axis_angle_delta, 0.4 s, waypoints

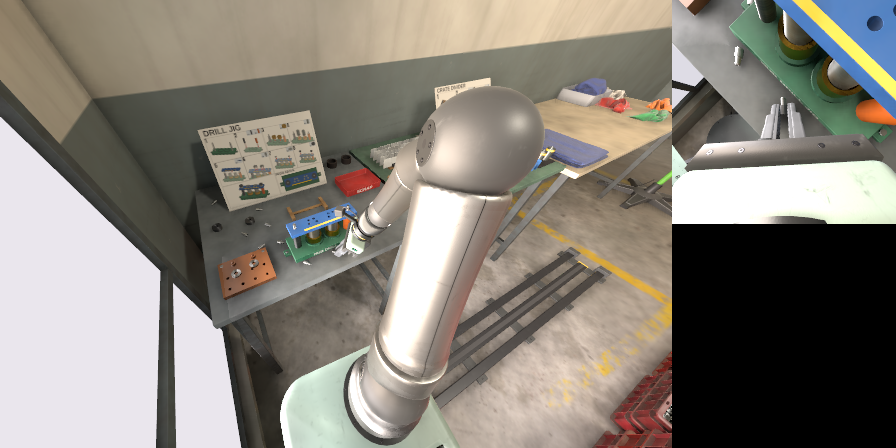R 414 -55 16, 28 42 -87, 83 -56 0, 10. Base. Head -22 46. Camera 7 120 600, 64 -26 -72, -37 -93 0

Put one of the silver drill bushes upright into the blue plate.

position: 1.1 0.0 7.6; rotation: -0.81 0.58 0.00 25.0; gripper: 0.0
base: 0.0 0.0 0.0
head: 0.1 0.0
